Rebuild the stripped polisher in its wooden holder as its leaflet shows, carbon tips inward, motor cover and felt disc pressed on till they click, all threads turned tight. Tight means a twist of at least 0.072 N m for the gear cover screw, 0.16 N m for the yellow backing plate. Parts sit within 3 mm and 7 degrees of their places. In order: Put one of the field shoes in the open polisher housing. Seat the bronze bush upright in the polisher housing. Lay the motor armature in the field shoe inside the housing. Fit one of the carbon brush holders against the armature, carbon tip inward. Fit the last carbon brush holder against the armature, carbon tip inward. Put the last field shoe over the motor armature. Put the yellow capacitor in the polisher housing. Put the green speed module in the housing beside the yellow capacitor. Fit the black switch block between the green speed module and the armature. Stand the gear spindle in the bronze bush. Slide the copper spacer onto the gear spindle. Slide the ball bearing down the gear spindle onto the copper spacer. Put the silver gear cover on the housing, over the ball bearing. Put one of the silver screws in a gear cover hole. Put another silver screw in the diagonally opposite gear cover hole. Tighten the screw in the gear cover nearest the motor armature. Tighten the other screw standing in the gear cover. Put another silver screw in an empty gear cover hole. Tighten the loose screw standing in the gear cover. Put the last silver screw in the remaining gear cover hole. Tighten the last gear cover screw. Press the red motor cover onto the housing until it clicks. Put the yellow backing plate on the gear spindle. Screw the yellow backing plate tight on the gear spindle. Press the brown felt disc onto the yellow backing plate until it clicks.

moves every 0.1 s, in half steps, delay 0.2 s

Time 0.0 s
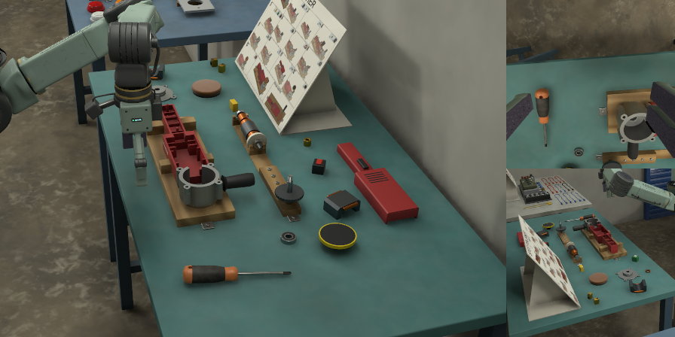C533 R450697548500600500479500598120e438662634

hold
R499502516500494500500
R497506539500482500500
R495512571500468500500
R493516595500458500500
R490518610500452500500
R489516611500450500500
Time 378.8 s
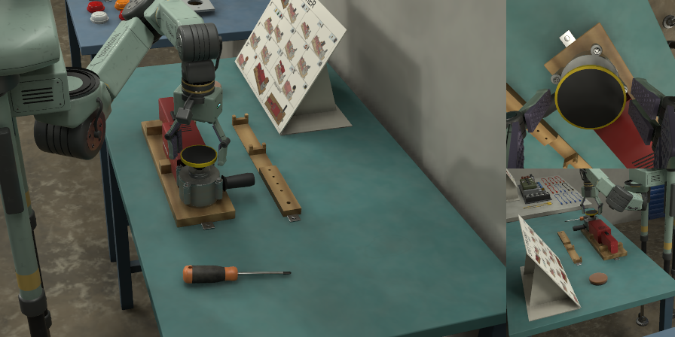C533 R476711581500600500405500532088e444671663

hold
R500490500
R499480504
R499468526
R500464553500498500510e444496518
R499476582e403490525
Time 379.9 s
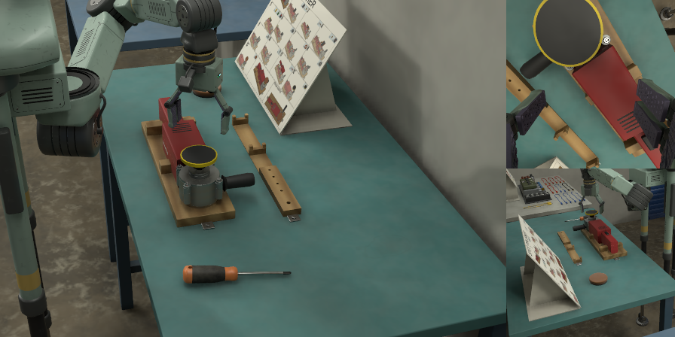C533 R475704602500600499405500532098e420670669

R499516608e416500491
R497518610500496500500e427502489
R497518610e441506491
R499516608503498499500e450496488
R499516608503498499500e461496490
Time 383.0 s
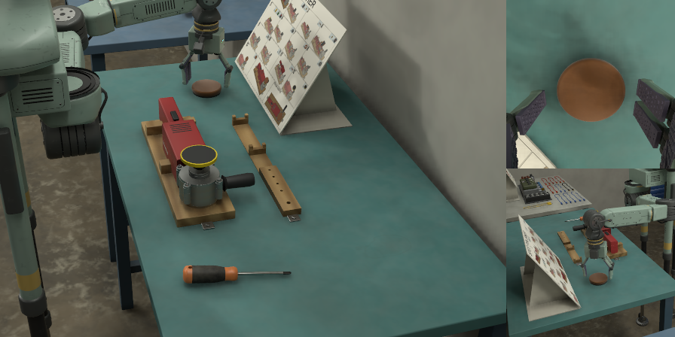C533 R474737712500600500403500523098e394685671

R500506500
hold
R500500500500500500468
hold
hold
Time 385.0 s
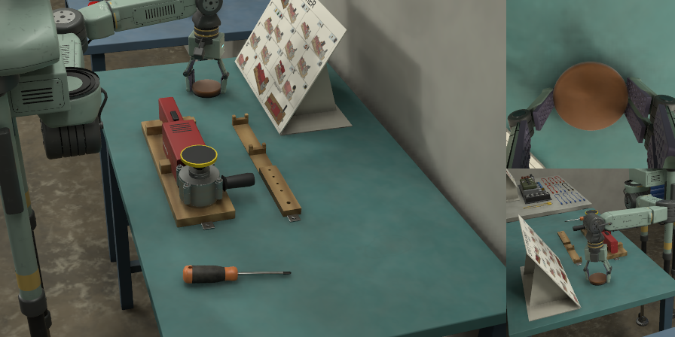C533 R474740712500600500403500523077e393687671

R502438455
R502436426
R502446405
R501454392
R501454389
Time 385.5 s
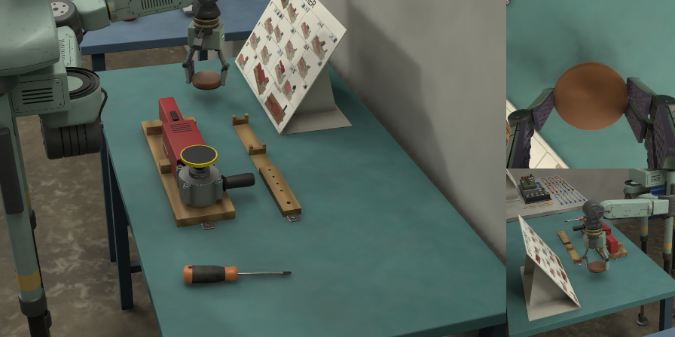C533 R474728701500600501403500523077e391681670

R503456390
R503458393
R503462390
R502464387
R503472383e505466489
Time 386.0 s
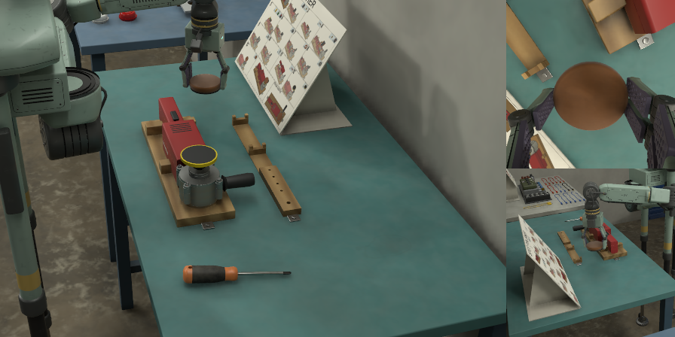C533 R475717673500600501403500523077e386673666

R503478383e511466491
R504480381e516466491
R503480383e525472495
R502480385e540494508
R503480383e553498512
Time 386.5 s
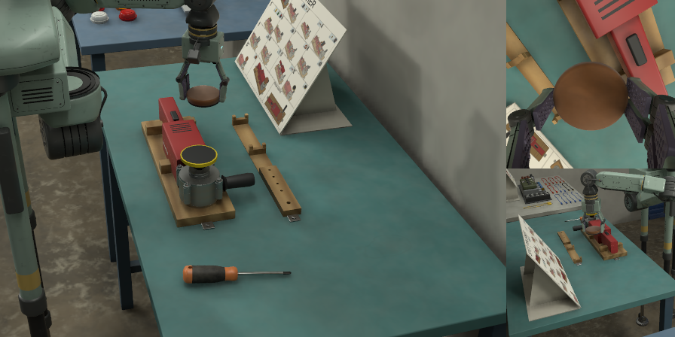C533 R475710644500600501403500523077e387664664

R503482386e567504515
R504482384e571488505
R503482383e581484502
R503482383e590478496
R504486381e602482492
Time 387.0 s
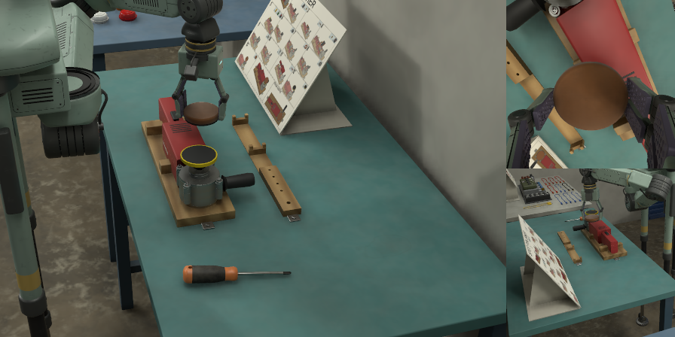C533 R475705614500600501403500522077e401662665

R504492381e622496489
R502496395e617502485
R503502415e597504482
R501510450e566512489
R502514479e538524502
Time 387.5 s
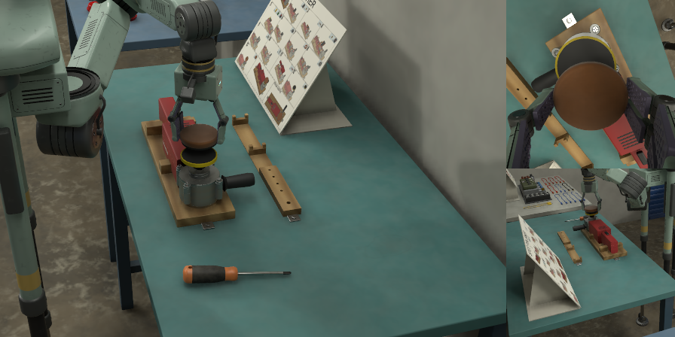C533 R476703586500600501403500523077e428658662

R501510498
hold
hold
hold
R500502500
R500504500
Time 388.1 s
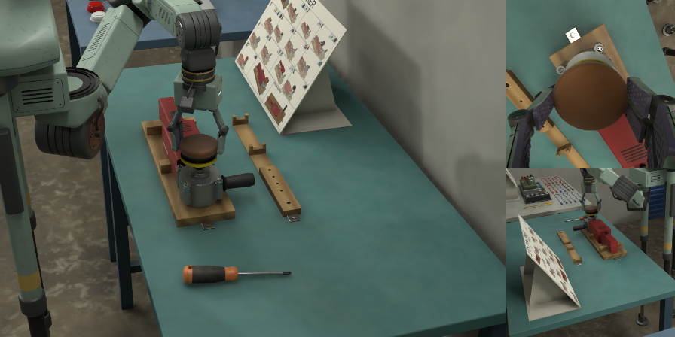C533 R476705581500600500403500523077e437661661

R500506500
R500508500
R500508500
R500508500
R500506500
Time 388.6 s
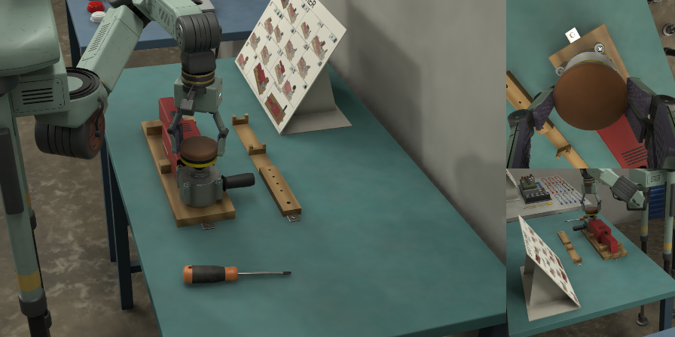C533 R476706581500600500403500523077e437661661

R500500500
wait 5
R500504500
R500508500
R500512500
R500516500
R500518500
R500520500
hold
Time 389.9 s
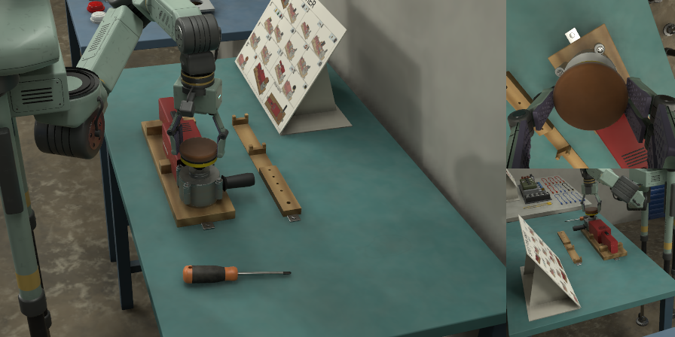C533 R476707581500600500403500523077e437661662

hold
R502512501
R502506501
R502500501
R502494501
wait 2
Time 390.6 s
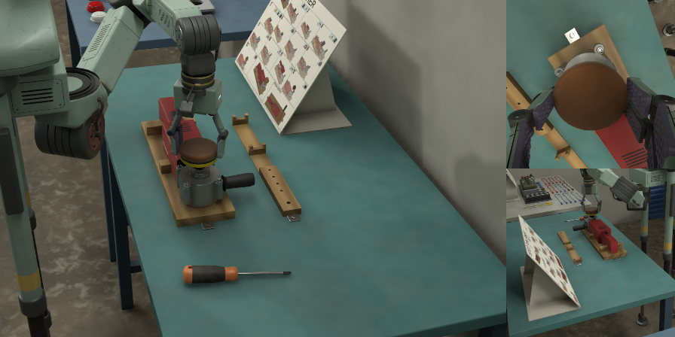C533 R476707581500600500403500523077e437662662

hold
hold
hold
hold
hold
R500500500
hold
hold
hold
R500500500500500500516
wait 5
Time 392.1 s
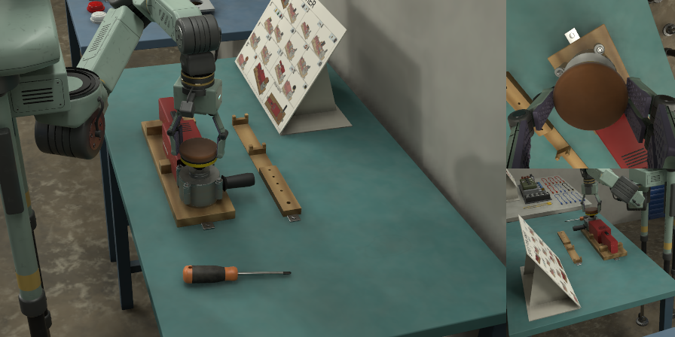C533 R476707581500600500403500523078e437662662

hold
hold
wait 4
R500496500
R500494500
hold
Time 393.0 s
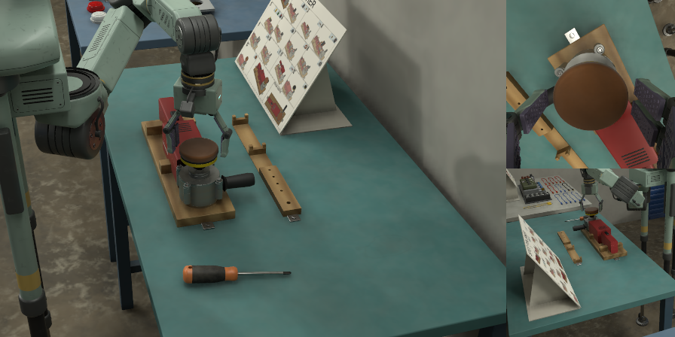C533 R476707581500600500403500523094e437661662

hold
hold
R500480500
R500458500
R500434500
R500424500
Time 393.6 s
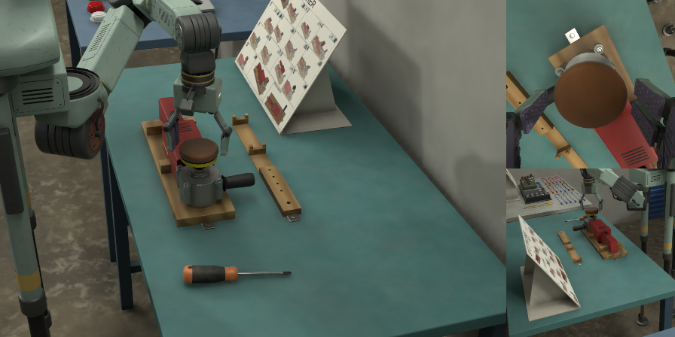C533 R476705581500600500403500523094e437661661

R500426500
R500436500
R500462500
R500486500
hold
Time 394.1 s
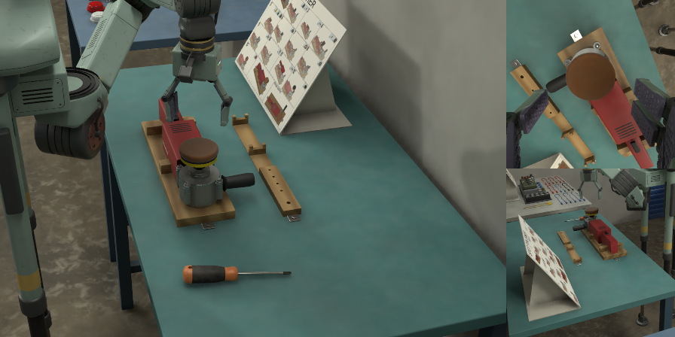C533 R476688581500600500403500523094e437655658

hold
hold
hold
R502502501
hold
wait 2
